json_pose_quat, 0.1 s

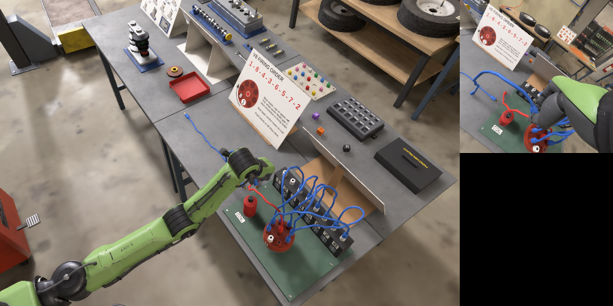R 64 -787 1158, 2 11 -99, 15 -98 -11, 3, tips 17 34 124, 16 59 126, 7 45 63, -11 43 56. Base. Camera -380 -409 2113, 50 -31 -81, -53 -85 0
{"arm": {"position": [0.064, -0.787, 1.158], "rotation": [0.056, -0.996, -0.072, -0.014], "gripper": 0.003, "thumb": [0.017, 0.034, 0.124], "index": [0.016, 0.059, 0.126], "middle": [0.007, 0.045, 0.063], "ring": [-0.011, 0.043, 0.056]}, "base": [0.000, 0.000, 0.000]}

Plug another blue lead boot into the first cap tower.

{"arm": {"position": [0.056, -0.784, 1.157], "rotation": [0.056, -0.993, -0.087, -0.051], "gripper": 0.000, "thumb": [0.022, 0.074, 0.103], "index": [0.025, 0.020, 0.102]}}
